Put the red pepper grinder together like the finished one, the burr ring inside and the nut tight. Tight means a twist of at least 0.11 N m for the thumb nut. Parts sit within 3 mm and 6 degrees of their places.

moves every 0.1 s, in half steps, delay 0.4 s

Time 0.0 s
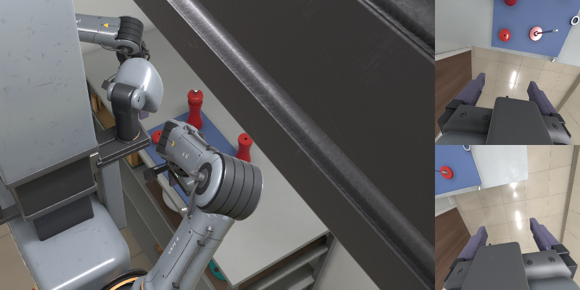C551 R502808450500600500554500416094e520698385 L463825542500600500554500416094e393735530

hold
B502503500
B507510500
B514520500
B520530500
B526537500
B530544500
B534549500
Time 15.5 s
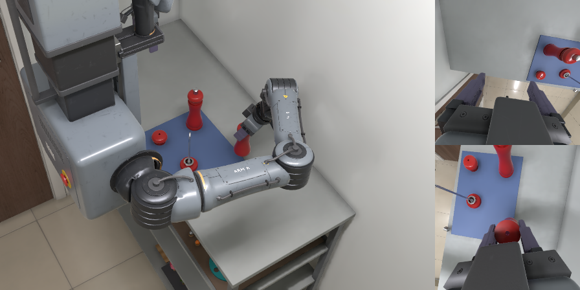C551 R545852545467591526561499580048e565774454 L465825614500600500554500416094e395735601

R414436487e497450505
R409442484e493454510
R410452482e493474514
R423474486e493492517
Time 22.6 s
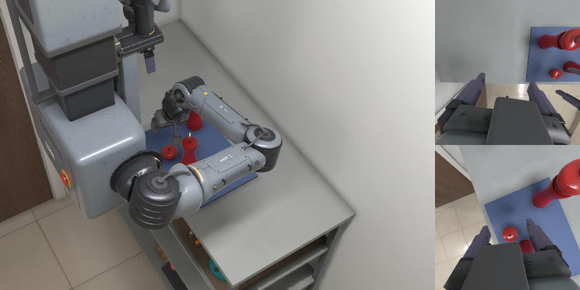C551 R487859553484590540593500537080e549788476 L466839601511599504535500406094e394734600

R586484421504536501500 L531546412494556467494
R587492419504536501500e537490392 L529548411491552470500
R588494417504538501500e526488392 L529552408491546474500
R588490417503538499500e521488391 L529558408494528484500
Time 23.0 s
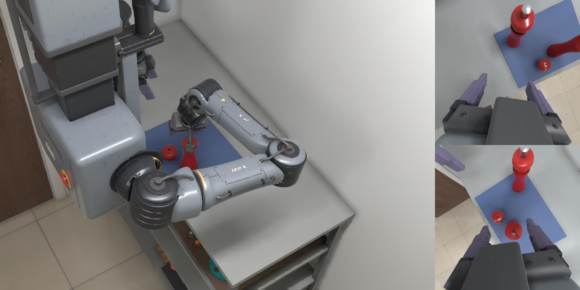C551 R503846538492589544598500518080e561781461 L473850582537593497492500400082e383750601

R586484421503534499500e511484391 L528562417497512493500
R582474423503528499500e502478390 L525558435
R572468430503520499500e496474393 L521548456
R554474450501510498500 L511534476
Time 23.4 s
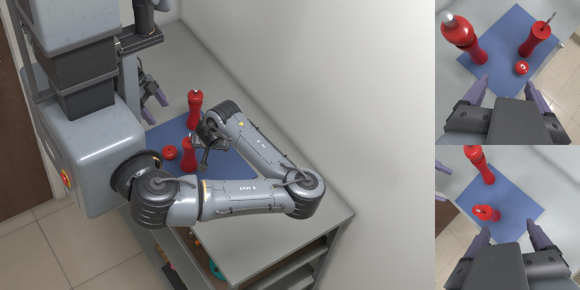C551 R522844520505588548599500490080e569779437 L479861562551583475457499410080e380767601

R534482468500504500500 L504522491
R517488485 L502512501
R508494491 L502508501
hold
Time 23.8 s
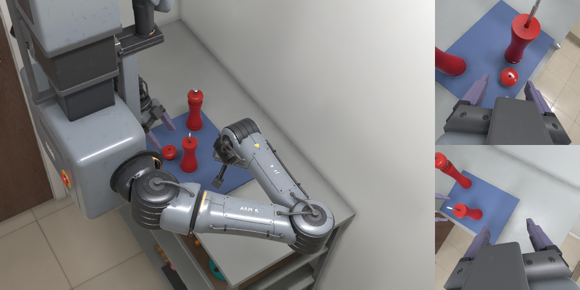C551 R537839505514587548596500472080e570774412 L484872550551582473454500411080e380798595

hold
hold
L508498503500506500500
L513496502500514500500
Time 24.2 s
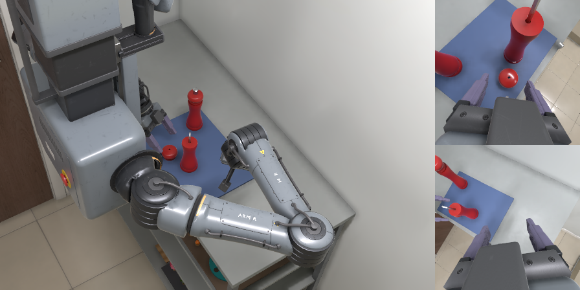C551 R543836500514587548595500470080e569772403 L485875549551582473454500411080e380802593

R502500501 L511494498500534500500
L501496496500554500500
L498496496500556500500
L498498496500550500500
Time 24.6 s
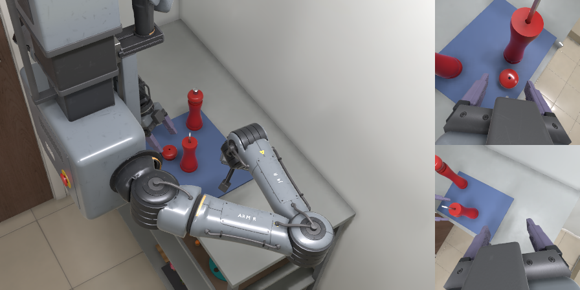C551 R542836500514587548595500470080e569772403 L485875549550582473453500412080e381803593

L501500496500534500500
L501504498500516500500
L501506498500506500500
L499506497
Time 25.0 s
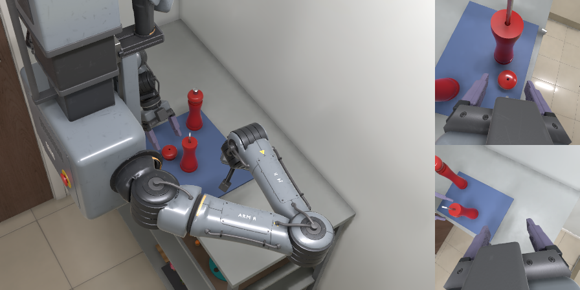C551 R543836500515587548595500470080e569772403 L486874548537582456423500436080e388806595

hold
hold
hold
L503520495
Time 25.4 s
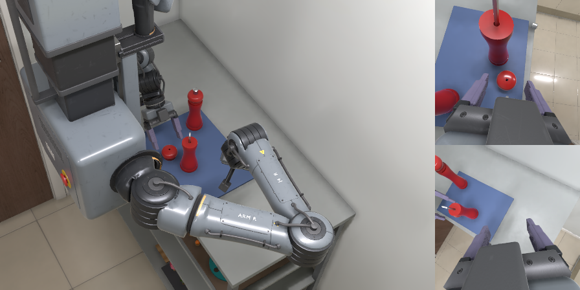C551 R543836500515587548595500470080e569772403 L487875547531582451416500446080e393809595

L507538490
L506544487
L507542490
L505532493
L503520495502500501460
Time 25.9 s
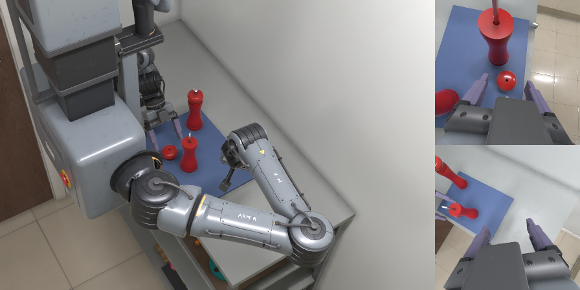C551 R543836500515587548595500470080e569772403 L487877547531582452416500446080e394810595

L502510497502500501460
L501506498500500500460
hold
hold
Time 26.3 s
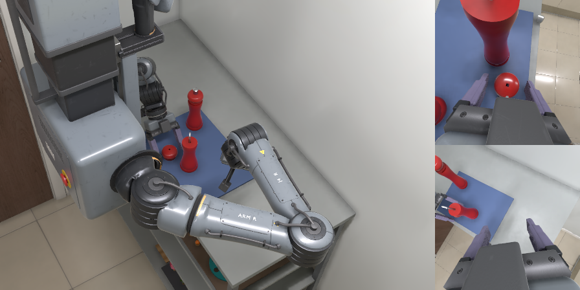C551 R543836500515587548595500470080e569772403 L488886545531582451416500446080e395815592

L502500501500500500466
hold
L500500500
hold
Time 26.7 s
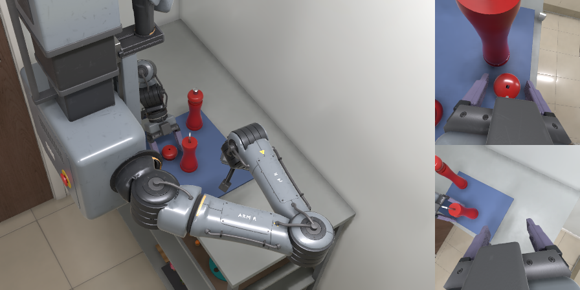C551 R543836500515587548595500470080e569772403 L488887544531582452416500446079e396817591

hold
L500472500
L502440501500504500500
L507416507500522500500
L511404512500540500500e559462541
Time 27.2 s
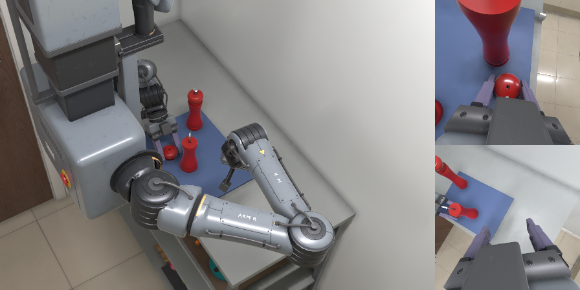C551 R543836500515587548595500470080e569772403 L489887544531582452416500446052e396817591

L513416513500546500500e574466536
L513438513499546502500e576482523
L512452508499544502500e578474524
L515454510500544500500e578442534
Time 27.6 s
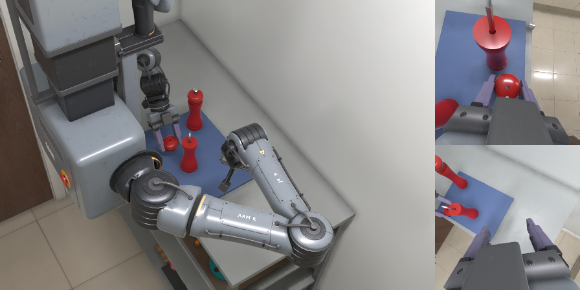C551 R542836500515587548595500470080e569772403 L489873545526582449410500455052e399813595

L517454514500544500500e580420535
L517456514500542500500e577412529
L518454512500544500500e581410519
L520450509500548500500e591402509
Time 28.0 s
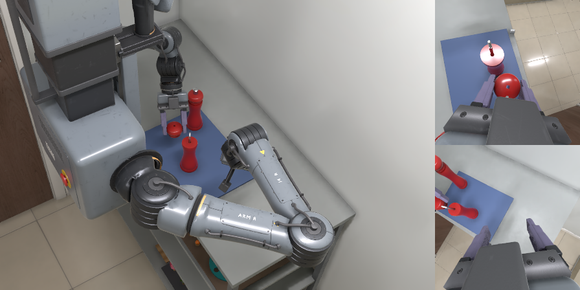C551 R543836500515587548595500470080e569772403 L492860547507582443401500488052e415806601

L524446507500552500500e597392496
L526442501500556500500e604386479
L528436488502564501500e620376456
L525442466502568501500e624378432
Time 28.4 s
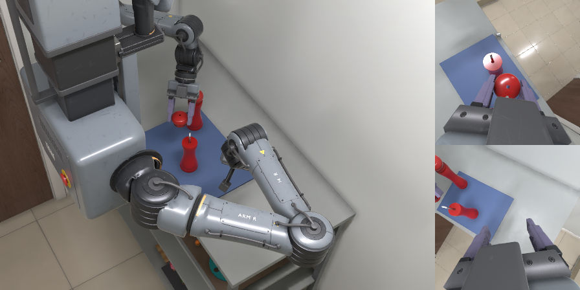C551 R543836500515587548595500470080e569772403 L495851550490582443402500517052e432788608

L516462441500568500500e613396417
L505492433500558500500e589422420
L496524446500536500500e559456439
L494540467500518500500e535484463
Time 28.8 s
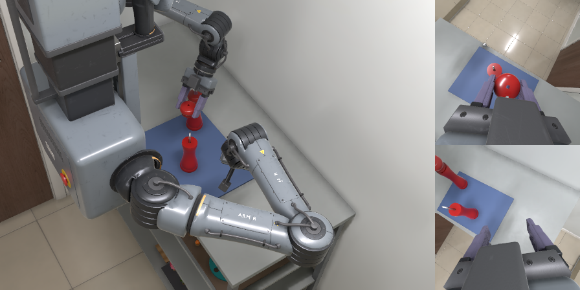C551 R543836500515587548595500470080e569772403 L502836549464582455422500563052e456763603

L496534485e517498482
L501522496e506500495
L500514500
L500508500
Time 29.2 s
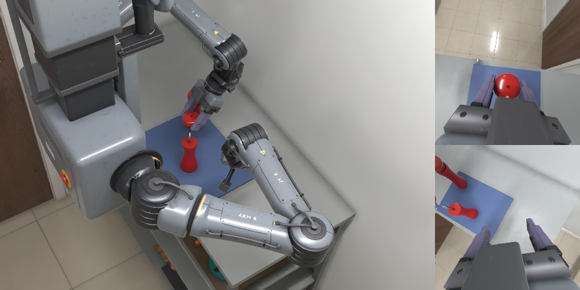C551 R543836500515587548595500470080e569772403 L502837536450582472450500587052e476745586

hold
hold
L500502500501494498500
L501506498501486498500
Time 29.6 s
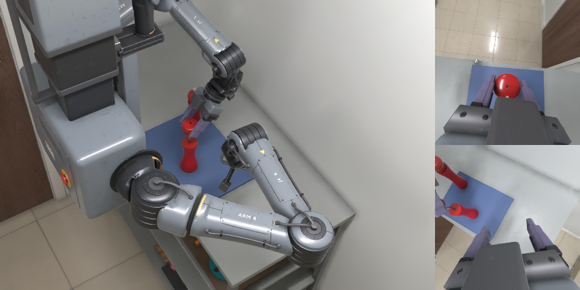C551 R543836500515587548595500470080e569772403 L502841535449582472452500588052e478745584

L501508498500482500500
L501510498500480500500
L500518500500484500500
L500524500
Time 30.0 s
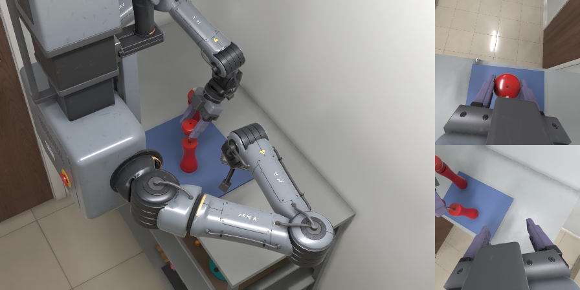C551 R543836500515587548595500470080e569772403 L502842535451582471449500586052e478746585

L500534500500498500500
L500542500
L500538500
L500528500
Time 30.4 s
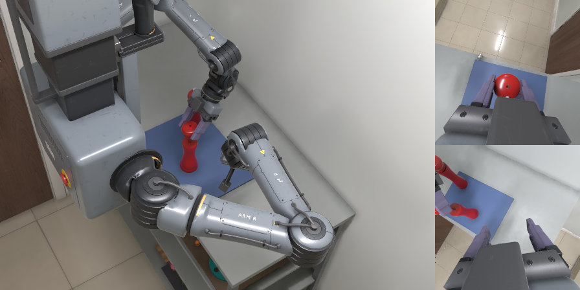C551 R543836500515587548595500470080e569772403 L502846535455582465438500579052e474750589

L500518500
L500512500
L502506501
L500504500500500500521
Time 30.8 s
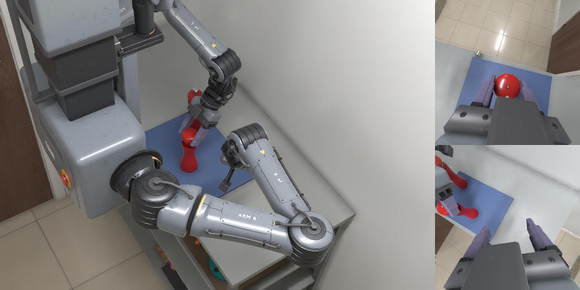C551 R543836500515587548595500470080e569772403 L502854535455582465438500578052e476755589

L500504500
hold
hold
hold
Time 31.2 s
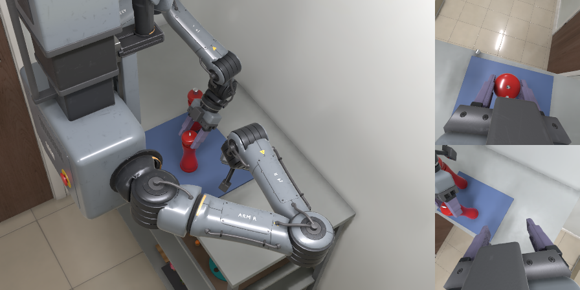C551 R543836500515587548595500470080e569772403 L502856535455582465438499579052e477757589

hold
hold
hold
R491518516501498498500 L503476502
R482536534501492498503 L502452501
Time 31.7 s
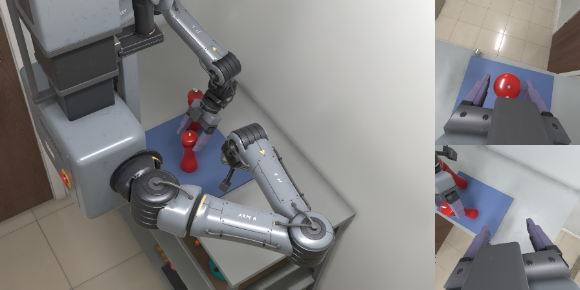C551 R543836500515587548595500470080e569772403 L502856535455582465438500579073e477757589

R471544546506470499500 L487446498502500497500
R467548548511448498500 L471458485505502493493e472466517
R468548543514436500500 L453486463510508485500
R469542542516430501504 L441516448517512475484
R468538539518428502500e496524499 L448538435521514469500
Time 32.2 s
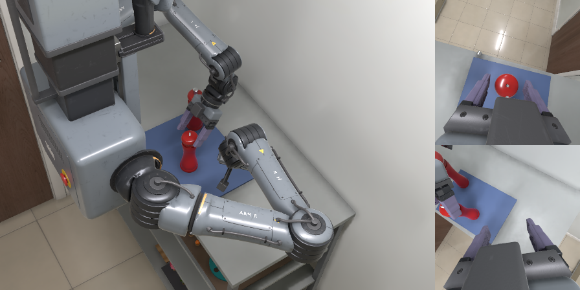C551 R540841505512586549597500476080e569775407 L502850535456583465438500578073e475754589

R470538537518430505500 L463552431524516465475
R471536536516430509500 L482560427523516463500
R470536533513432509500 L498564426522516461494
R470536533510434510500 L513566429520516460500e593534389
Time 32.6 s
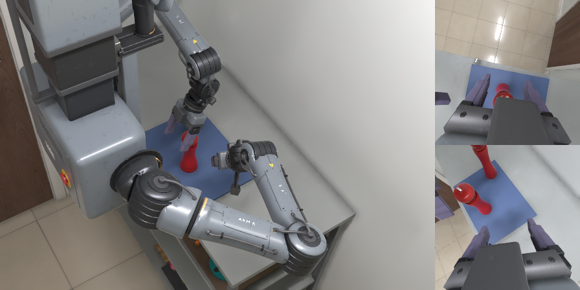C551 R533851515485580558597500524084e567785405 L492849526466591477443500582069e470750592

R472536530509434511500 L526566430519516462500
R475534534509438511500 L536564433515516464500
R477534533508448510500 L543562437513512467500
R478530529503464507500 L537554453507508478500e525560425
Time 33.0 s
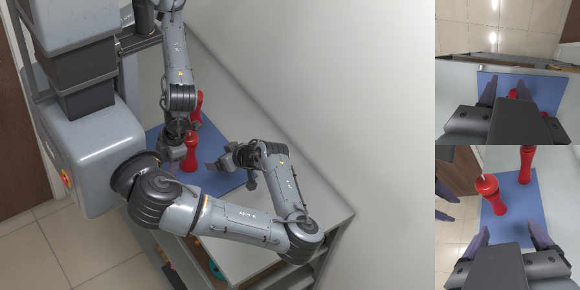C551 R526860523452572549572500570084e568790414 L488862510492600496454500589042e485756579

R484528520501480503500 L529542469504504491500e507560468
R489522512502492501500 L518528488e500538490
R491518503 L511518495e498520499
R493512500 L504512498
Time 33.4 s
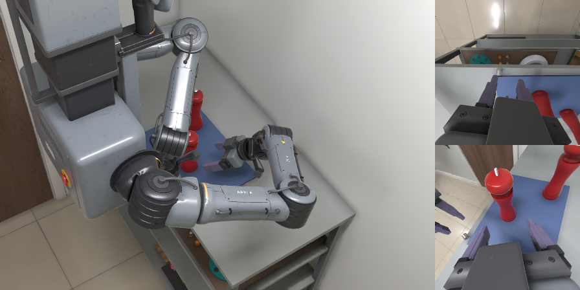C551 R521867529430565529539500592084e566791438 L495875497515599506463500593042e501766552

R496506502 L500506500
L502502501
hold
hold
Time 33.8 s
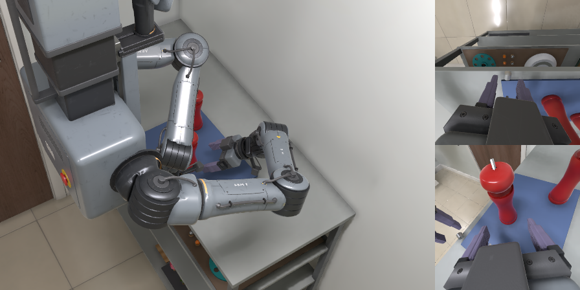C551 R518872532427564523530500596084e564793447 L500882493519598508464500593042e501775548

L500500500
L500504500
L502518501e495524507
L503532502e489548517
L503530502e490540515
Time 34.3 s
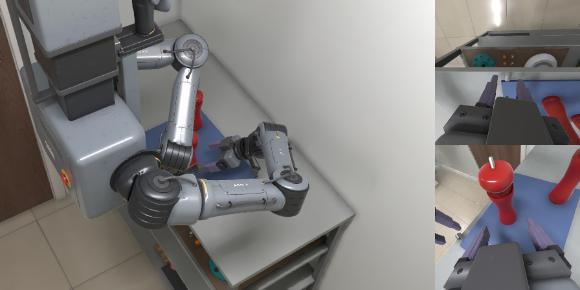C551 R517872532427564523530500595084e563793447 L500883493519598508464500593042e501776548

L503522502500502500467
L502514501
L500508500
hold
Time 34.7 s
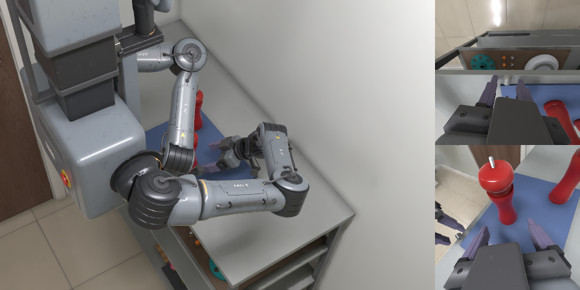C551 R517872532427564523530500595084e563793447 L500888493519598508464500593042e500781550

hold
hold
L500500500
hold
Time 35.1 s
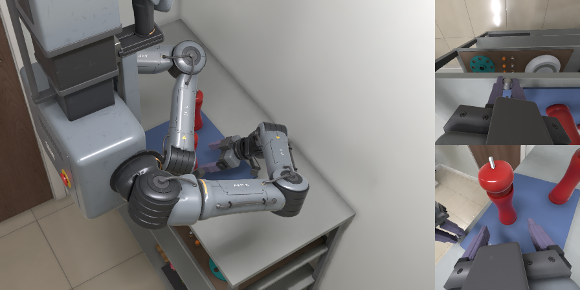C551 R517872532427564523530500595084e563793447 L501890493519598508465500594017e499784550

hold
R482514505 L500474500
R464528510 L499446502499496502500
R451542515 L495428511495484511500
R447548517 L495420518489472524500e489434551
R453542516e480524525 L495426525482462534500e479430570
R466530511e485514519 L493436524476454539500e461458589
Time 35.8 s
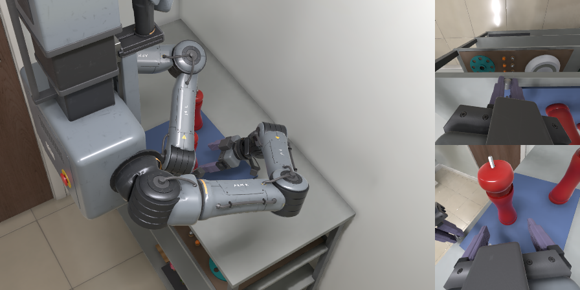C551 R516874532427564523530500595084e563794447 L501888493519598507465500594017e500783551

R481518506e490510510 L494444527470450537500
R486512503500500500460e494510505 L495450528466450535500
R493506503500500500460 L495454528464452531500
R497502501500500500460 L500454529462452527500
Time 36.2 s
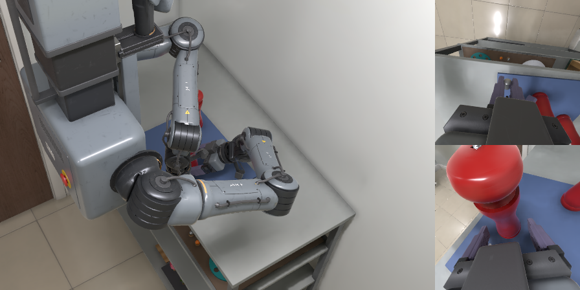C551 R505883535427564523530500596084e558801452 L499872497503600501447500585017e497770561

L503454531460452523500
R497500501 L503456534459452521500
R497500501500500500468 L503460534457452517500
R500500500 L505462535456454511500
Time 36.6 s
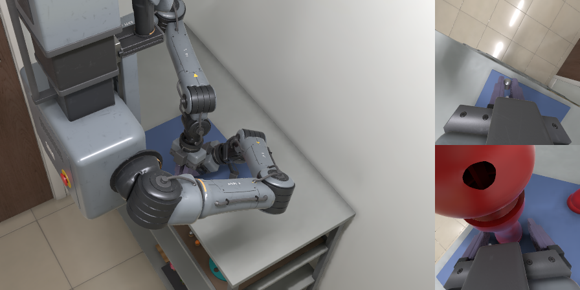C551 R502886537427564523530500595084e557803454 L498860503481595474420501559017e482770584

L508462537457456507500
L512462540457456502500e376522532
L512464540457456499500
L512466542459456496500
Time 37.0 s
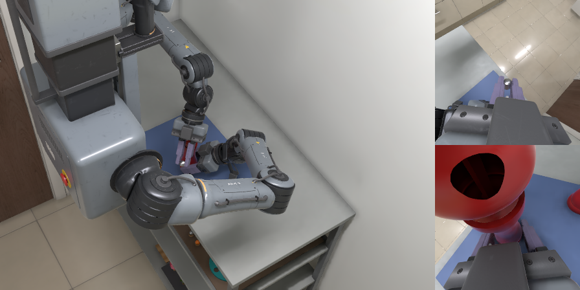C551 R502886537427564523530500595059e557803454 L499850510484578439403500526017e457776602

L513466552461458493500
L513468560464460490500
L510484560474472492500
L507500553485484494500
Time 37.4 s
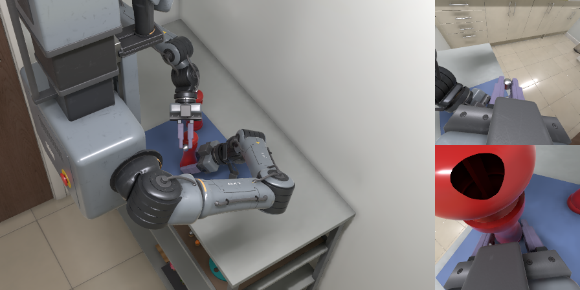C551 R502886537427564523530500595058e557803454 L501842519507553415400500492017e430782609

L507510532492492497500
L502516511
L500514500
L500508500
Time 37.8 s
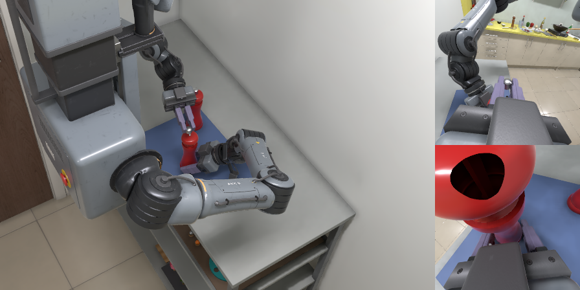C551 R502886537427564523530500595058e557803454 L503836531534529411406500465017e409784609

hold
hold
hold
hold
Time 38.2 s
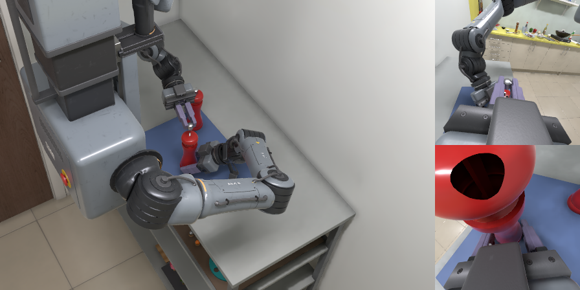C551 R502886537427564523530500595058e557803454 L504838535537526411408500461017e407785608

L500502500
L500504500
L500508500
L500510500
L500510500
L500510500
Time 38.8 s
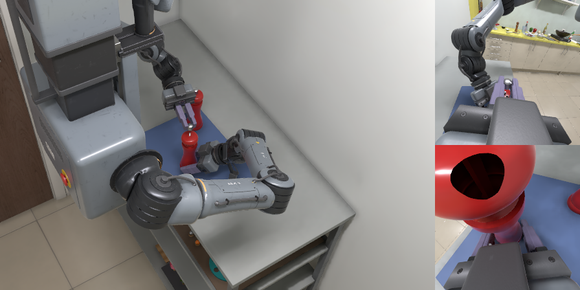C551 R502886537427564523530500595058e557803454 L504839535537526411408500461017e407785608

L500510500
L500510500
L497510501498500499500
L498510499
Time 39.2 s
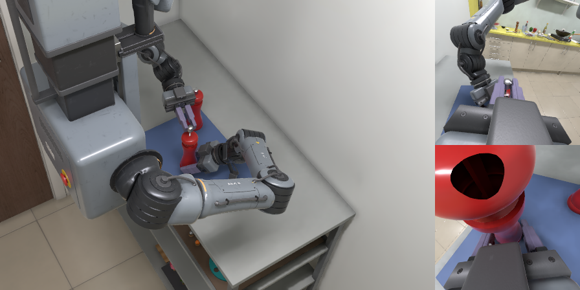C551 R502886537427564523530500595058e557803454 L504841535537526411408500461017e408786608

L500510500
L502510501
L502510501
L500508500
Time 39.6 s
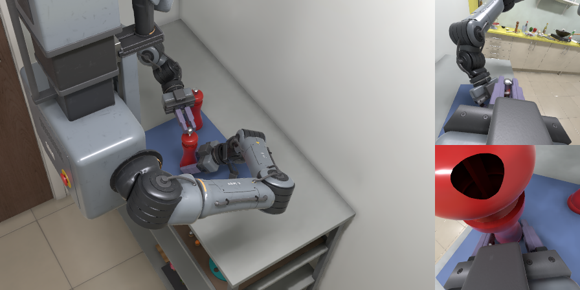C551 R502886537427564523530500595058e557803454 L504843535537525411408500461017e408787608

L500506500
hold
hold
L500500500
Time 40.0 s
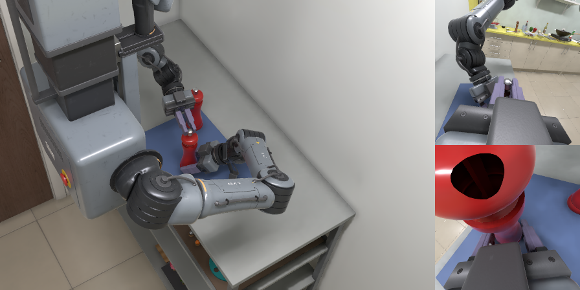C551 R502886537427564523530500595058e557803454 L504845535537525411408500461017e409788608

hold
hold
hold
L500500500500500500514
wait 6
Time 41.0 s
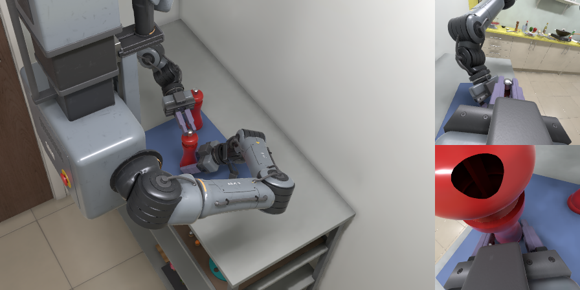C551 R502886537427564523530500595058e557803454 L504846535537525411408500461017e409788608

hold
L498480503500500500504
L495462507502500501505
L495466507508506503500
L496478502515514506500
L497488498528524509500
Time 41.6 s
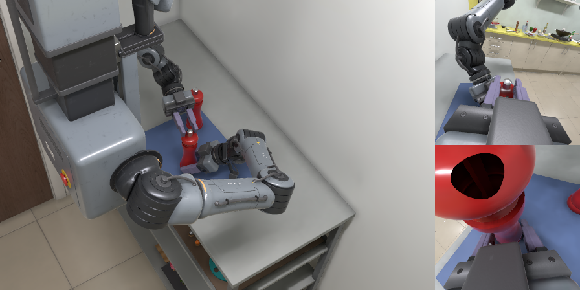C551 R502886537427564523530500595058e557803454 L504846535537525411408500461031e409788608

L494496498539532510500
L494498498545538509503
L494498498548538508500
L496498499550538505500
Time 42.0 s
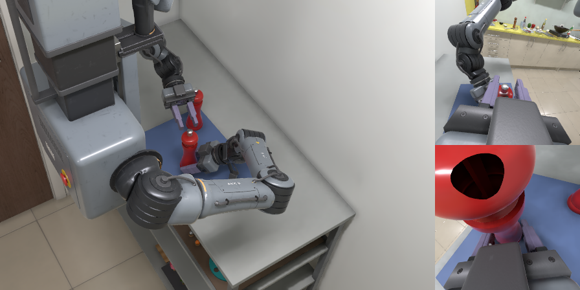C551 R502886537427564523530500595058e557803454 L503839536532531411406500466036e409784609

L496500502550540501500e598446492
L499500502551540496500
L499498502552540492500
L502498501550542488500e585438471
